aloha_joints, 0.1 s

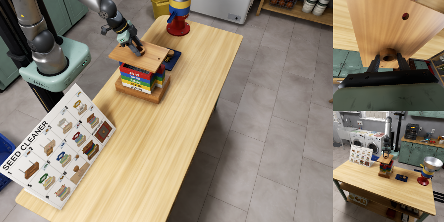R joints 3 1 19 125 4 24 -8, 488 135 283, 47 17 -87, -35 94 -1, 49. Torso joints 527. Base. Camera 955 -620 1052, -23 53 -82, 91 41 1
[0.059, 0.013, 0.335, 2.183, 0.076, 0.426, -0.143, 0.44, 0.527, 0.000, 0.000, 0.000]

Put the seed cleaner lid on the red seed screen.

[0.033, 0.036, 0.356, 2.208, 0.062, 0.375, -0.125, 0.35, 0.527, 0.000, 0.000, 0.000]
